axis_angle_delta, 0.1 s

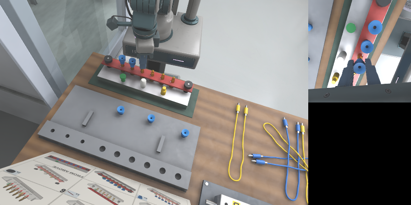R 364 2 104, 0 0 -100, -96 -29 0, 21. Camera 812 80 588, -53 -2 -85, -18 98 9

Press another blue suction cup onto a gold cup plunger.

position: -0.1 0.0 -0.3; gripper: 0.9
